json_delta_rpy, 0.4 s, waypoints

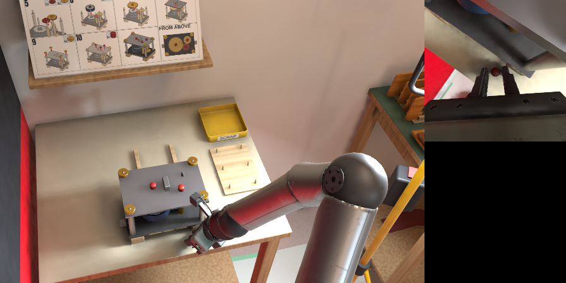R 467 -97 17, 47 17 -87, 34 -94 0, 24. Base. Camera -40 268 1100, 52 -41 -74, -56 -82 6

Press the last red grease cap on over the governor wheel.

{"arm": {"position": {"x": -0.2, "y": -0.4, "z": 0.1}, "rotation": {"roll": -0.1, "pitch": 0.0, "yaw": -0.1}, "grip": 0.00}, "base": {"forward": 0.0, "left": -0.1, "turn_left": 0.0}}
